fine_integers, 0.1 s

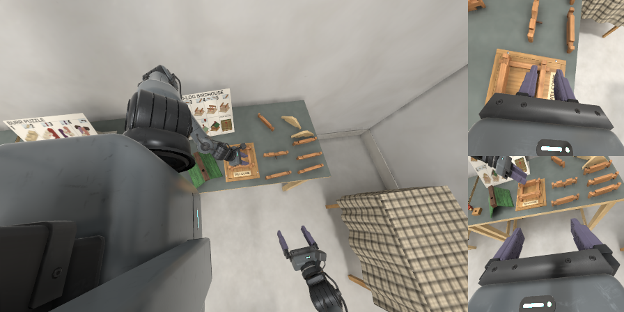R 396 -30 274, -8 81 -58, 100 6 -5, 94. L 266 350 145, 64 0 -77, 0 -100 0, 35. Base. Camera 167 55 984, 4 36 -93, 99 -11 0
39587,-2983,27441,-15975,-16551,-7720,9400,26648,35006,14521,-29531,-20,-10699,3514,0,0,0

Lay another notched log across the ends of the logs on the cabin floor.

39531,-2907,27416,-15972,-16543,-7721,9400,26572,35115,14512,-29527,-13,-10688,3514,-696,1200,-380
